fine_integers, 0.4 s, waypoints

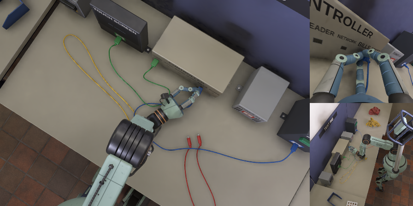R 624 -52 56, 93 -36 1, -36 -93 3, 1, tips 0 -2 143, 10 4 146, -12 2 146. Base. Camera 391 -10 1184, 10 6 -99, 54 -84 0
62374,-5190,5565,19976,-3459,20132,143,0,-247,14312,1047,396,14591,-1237,164,14561,0,0,0

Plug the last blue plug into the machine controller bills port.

62555,-5090,5388,20172,-3464,19941,928,0,859,13579,-1218,-727,12995,1242,-751,12986,4,11,2
